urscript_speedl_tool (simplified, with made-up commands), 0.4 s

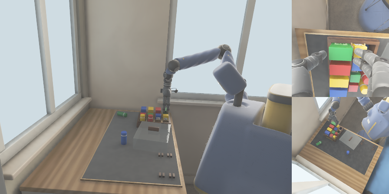R 180 549 1498, -1 100 0, -5 0 -100, 78, tips 0 -51 177, 15 49 178, -15 49 178. Base. Camera 672, 1 30 95, 100 -4 0

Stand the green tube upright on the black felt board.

speedl(in_tool([-0.159, -0.015, -0.077, 0.01, -0.15, 0.17]), a=5)
rq_move(156)
set_thumb([0.000, 0.019, 0.000])
set_index([0.000, -0.017, 0.000])
set_middle([0.000, -0.014, 0.000])
set_base([0.000, 0.000, 0.000])
